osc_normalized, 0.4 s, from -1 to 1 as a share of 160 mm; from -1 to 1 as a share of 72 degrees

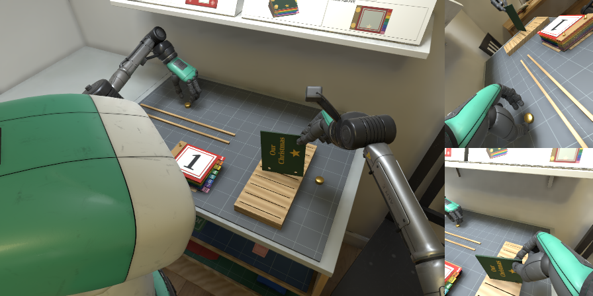R 565 70 183, -23 50 -84, 90 43 0, 0, tips 15 40 124, 16 53 125, 6 45 63, -10 42 56, -22 41 51. L 527 566 51, 0 0 -100, -42 91 0, 34, tips 15 -22 125, 24 -71 126, 7 -71 125, -10 -40 66, -21 -39 59. Base. Camera 142 -237 667, 38 59 -71, 81 -59 -6

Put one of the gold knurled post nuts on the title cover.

[-0.019, 0.010, 0.104, 0.003, 0.014, -0.014, 1.00, 0.000, 0.000, 0.000, 0.000, 0.000, 0.000, 0.000, 0.000, 0.000, 0.000, 0.000, 0.000, 0.000, 0.000, 0.000, -0.006, 0.013, -0.050, 0.004, 0.003, 0.004, 0.34, -0.001, -0.006, 0.000, 0.000, 0.000, 0.000, 0.000, 0.014, 0.000, 0.000, 0.000, 0.000, 0.000, 0.000, 0.000, 0.000, 0.000, 0.000]
